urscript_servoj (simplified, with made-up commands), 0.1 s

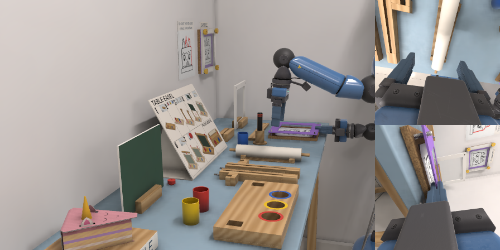R joints -32 -21 72 -135 -49 56, 411 -148 31, 100 0 0, 0 0 100, 2. L joints 7 15 101 0 -112 -7, 525 272 155, 8 1 -100, 0 -100 -1, 94. Torso joints 697. Base. Camera 278 1886 505, 34 -91 -22, -94 -34 -3
right: servoj([-0.5614, -0.3707, 1.2638, -2.3540, -0.8505, 0.9823])
right: rq_move(250)
left: servoj([0.1244, 0.2620, 1.7677, -0.0017, -1.9489, -0.1276])
left: rq_move(0)
set_torso([0.697])
set_base([0.000, 0.000, 0.0000])

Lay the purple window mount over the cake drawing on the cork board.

right: servoj([-0.5615, -0.3630, 1.2450, -2.3543, -0.8513, 0.9890])
right: rq_move(255)
set_base([0.000, 0.000, -0.0001])
